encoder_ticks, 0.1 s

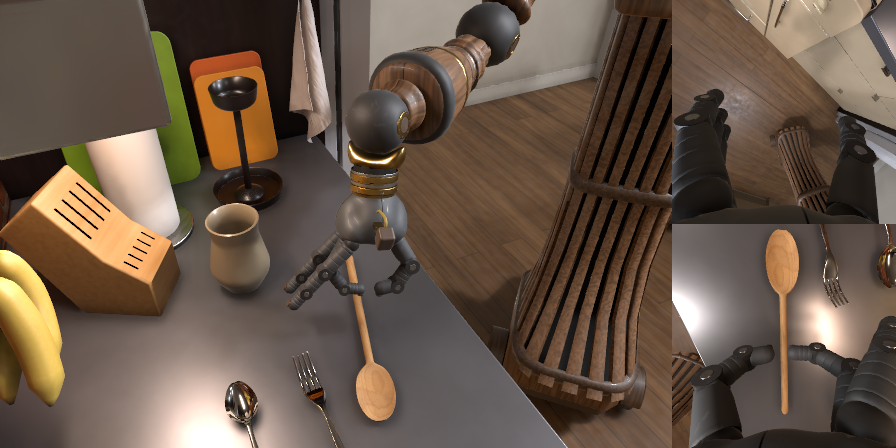R joints 43 18 51 21 -77 45, 736 -405 67, 33 7 -94, 52 -84 12, 13, tips 0 -19 127, 23 101 131, 0 11 127, -23 101 131. L joints 44 8 76 22 -109 86, 692 246 204, 18 -24 -95, -16 -96 21, 126, tips 0 76 145, 23 -74 147, 0 -74 147, -23 -74 147. Torso joints 916. Camera 1200 -249 586, -72 -31 -63, -37 93 -2
2532,2253,2630,2288,1172,2564,13,0,-19,127,23,101,131,0,11,127,-23,101,131,2544,2140,2916,2298,808,3025,126,0,76,145,23,-74,147,0,-74,147,-23,-74,147,916

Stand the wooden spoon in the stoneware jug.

2530,2252,2598,2272,1214,2598,21,0,-20,128,23,103,130,0,19,130,-23,103,130,2544,2140,2916,2298,808,3025,126,0,76,145,23,-74,147,0,-74,147,-23,-74,147,916
